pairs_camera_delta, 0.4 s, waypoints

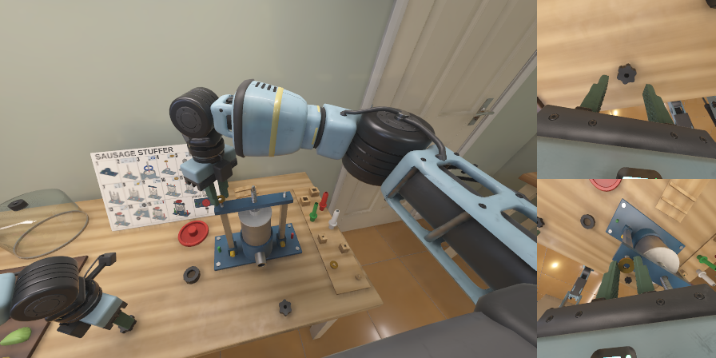R -122 44 446, 0 77 64, 54 -54 64, 23. L -368 339 433, 0 77 64, 98 13 -15, 54. Base. Head -12 40. Camera 1363, 0 -77 -64

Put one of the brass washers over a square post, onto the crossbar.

R: position x=+0 y=+4 z=+4 grip=-6 | L: position x=+0 y=+0 z=+0 | base forward=+0 left=+0 turn_left=+0.0 | head pan=-0.1 tilt=-0.1
